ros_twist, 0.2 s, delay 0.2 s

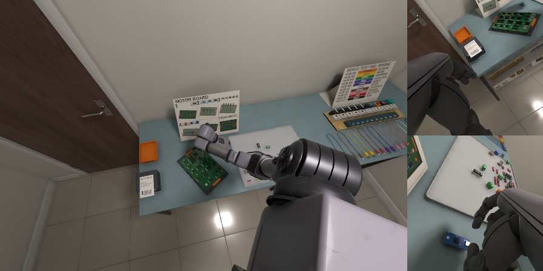R 270 -485 66, 1 0 -100, -92 -39 -1, 12, tips 15 28 109, 23 66 110, 5 43 74, -11 40 66, -27 37 59. L 345 279 369, -23 8 -97, -55 81 20, 96, tips 15 12 123, 26 -105 124, 5 -106 125, -16 -106 122, -40 -102 103. Base. Head -64 60. Camera 189 -60 935, 22 -45 -87, -90 -44 0

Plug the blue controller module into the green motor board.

right_twist: {linear: {x: -0.001, y: -0.003, z: -0.033}, angular: {x: 0.00, y: 0.00, z: 0.00}}
right_gripper: {position: 0.011}
right_thumb: {thumb_x: 0.000, thumb_y: 0.000, thumb_z: 0.000}
right_index: {index_x: 0.000, index_y: 0.000, index_z: 0.000}
right_middle: {middle_x: 0.000, middle_y: 0.000, middle_z: 0.000}
right_ring: {ring_x: 0.000, ring_y: 0.000, ring_z: 0.000}
right_little: {little_x: 0.000, little_y: 0.000, little_z: 0.000}
left_twist: {linear: {x: 0.000, y: 0.000, z: 0.000}, angular: {x: 0.00, y: 0.00, z: 0.00}}
left_gripper: {position: 0.096}
left_thumb: {thumb_x: 0.000, thumb_y: 0.000, thumb_z: 0.000}
left_index: {index_x: 0.000, index_y: 0.000, index_z: 0.000}
left_middle: {middle_x: 0.000, middle_y: 0.000, middle_z: 0.000}
left_ring: {ring_x: 0.000, ring_y: 0.000, ring_z: 0.000}
left_little: {little_x: 0.000, little_y: 0.000, little_z: 0.000}
cmd_vel: {linear: {x: 0.000, y: 0.000}, angular: {z: 0.00}}
head: {pan: 0.00, tilt: 0.00}
